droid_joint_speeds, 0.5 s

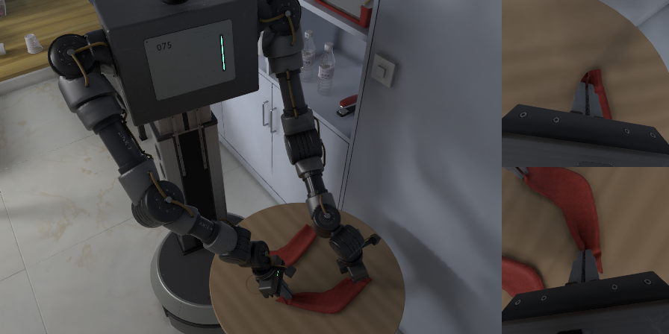R joints 48 -6 -115 47 -17 -17 82, 480 90 637, 29 39 -87, 81 -59 0, 3. L joints 21 2 -16 52 27 -69 68, 521 310 636, 6 28 -96, 98 -18 1, 3. Torso joints 814. Base. Camera 1042 -247 1818, -65 28 -70, 42 91 -3

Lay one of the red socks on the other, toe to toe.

[0.18, 0.24, 0.06, 0.67, -0.05, -0.33, 0.11, 0.97, -0.11, 0.12, -0.12, 0.56, 0.21, -0.46, -0.12, 0.95, 0.002, 0.000, 0.000, 0.000]
